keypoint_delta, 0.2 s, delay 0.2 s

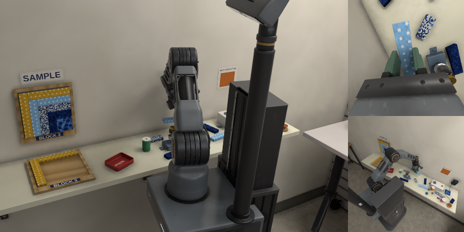R 64 710 1534, 31 94 11, 34 -1 -94, 30. Base. Camera 1697, 2 42 91, 100 -4 0

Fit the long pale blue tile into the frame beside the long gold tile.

R416465450514503474491500478
